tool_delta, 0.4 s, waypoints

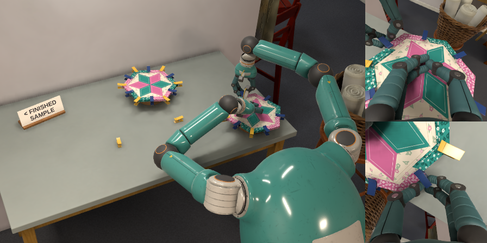R 318 1312 1659, 0 100 -1, -95 1 33, 0, tips 0 -10 146, 12 11 147, -12 3 144. L 358 1297 1540, 57 55 61, 77 -12 -62, 0, tips 0 7 144, 12 -2 146, -12 0 142. Base. Camera 2182, 3 67 74, 100 -5 0

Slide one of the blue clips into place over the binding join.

R483513497500500500522t500490500i500509500m500513502 L488499508500497499500t500500500i500500500m500494504 B500500500
